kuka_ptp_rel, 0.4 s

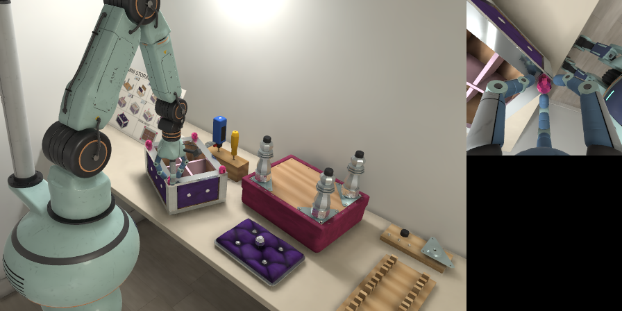R joints -7 23 138 -2 17 -166, 320 40 154, -2 0 -100, -99 10 2, 35, tips 0 -26 146, 22 13 147, -22 12 147. Torso joints 321. Base. Camera -397 -807 903, 66 55 -51, 66 -75 6

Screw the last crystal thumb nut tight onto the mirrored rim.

PTP_REL {A1 0.05, A2 0.00, A3 0.00, A4 0.19, A5 0.00, A6 0.79}
GRIP(23.3)
SET_thumb({thumb_x 0.0, thumb_y 8.3, thumb_z 0.1})
SET_index({index_x -4.9, index_y -2.9, index_z 0.0})
SET_middle({middle_x 7.3, middle_y -3.7, middle_z 0.0})
